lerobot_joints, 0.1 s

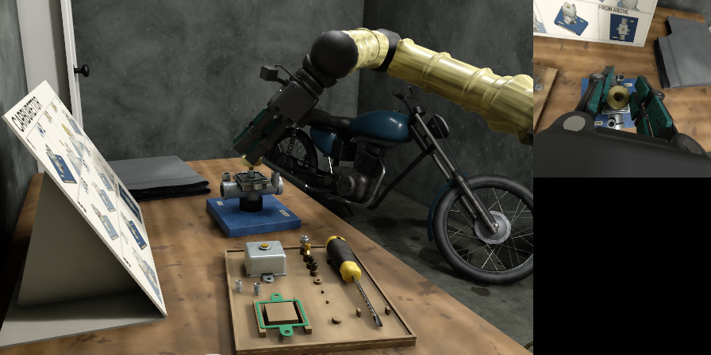R joints 120 59 74 128 68 73 73, 710 -223 964, 68 1 -74, 1 -100 -1, 37. Torso joints 448. Camera 746 655 1164, -8 -96 -28, -100 8 1
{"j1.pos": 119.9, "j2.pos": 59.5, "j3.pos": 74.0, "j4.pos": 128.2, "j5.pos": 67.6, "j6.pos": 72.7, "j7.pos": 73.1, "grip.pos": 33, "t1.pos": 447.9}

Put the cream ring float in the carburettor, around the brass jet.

{"j1.pos": 119.5, "j2.pos": 59.5, "j3.pos": 73.7, "j4.pos": 128.5, "j5.pos": 66.9, "j6.pos": 72.4, "j7.pos": 73.6, "grip.pos": 31, "t1.pos": 447.9}
